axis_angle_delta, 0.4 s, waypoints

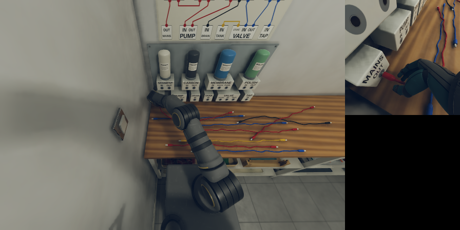R 629 257 877, 53 43 -74, 1 -87 -50, 21, tips 13 23 104, 20 56 105, 5 56 105. Base. Head 0 52. Camera 15 160 1535, 61 0 -79, 0 -100 0

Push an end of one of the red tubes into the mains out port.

position: -0.2 0.0 0.0; rotation: -0.45 0.47 0.76 0.1; gripper: 1.7; thumb: -0.1 0.2 0.0; index: 0.0 -0.3 0.0; middle: 0.1 -0.4 0.0
base: 0.0 0.0 0.0
